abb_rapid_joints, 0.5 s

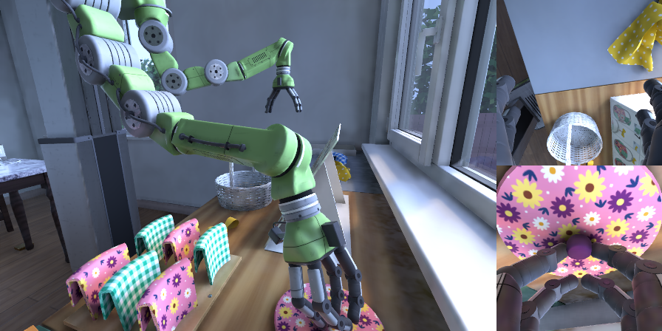R joints 29 17 18 49 151 70 94, 573 -512 31, 29 -33 -90, 75 66 0, 19, tips 18 -17 147, 18 18 146, -18 9 144, -18 -9 144. L joints 11 19 71 25 117 151 -103, 589 298 317, 0 0 -100, 87 -49 0, 126, tips 18 74 147, 18 -74 147, -18 -74 147, -18 74 147. Torso joints 757. Base. Camera 461 -789 328, -4 97 -24, 100 3 -4
T_ROB_R: MoveAbsJ [28.9,17.5,17.8,48.7,150.6,69.7,94.2], vmax, fine, tool0;
T_ROB_R: g_MoveTo 19.1;
T_ROB_R: Set_thumb [18.3,-17.1,146.6];
T_ROB_R: Set_index [18.4,17.9,146.4];
T_ROB_R: Set_middle [-18.4,9.0,144.1];
T_ROB_R: Set_ring [-18.4,-9.0,144.1];
T_ROB_L: MoveAbsJ [11.3,18.7,70.7,24.7,117.5,151.0,-103.4], vmax, fine, tool0;
T_ROB_L: g_MoveTo 126.1;
T_ROB_L: Set_thumb [18.4,74.0,146.6];
T_ROB_L: Set_index [18.4,-74.1,146.5];
T_ROB_L: Set_middle [-18.4,-74.1,146.5];
T_ROB_L: Set_ring [-18.4,74.1,146.5];
Set_torso [756.7];
Set_base [0.0,0.0,0.0];

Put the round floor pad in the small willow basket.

T_ROB_R: MoveAbsJ [28.8,14.6,21.3,52.2,149.2,74.9,91.7], vmax, fine, tool0;
T_ROB_R: g_MoveTo 3.5;
T_ROB_R: Set_thumb [18.2,-4.9,141.4];
T_ROB_R: Set_index [18.4,-0.1,139.3];
T_ROB_R: Set_middle [-18.4,-0.2,139.8];
T_ROB_R: Set_ring [-18.4,0.2,139.8];
T_ROB_L: MoveAbsJ [11.3,18.6,70.9,24.7,117.4,151.1,-103.5], vmax, fine, tool0;
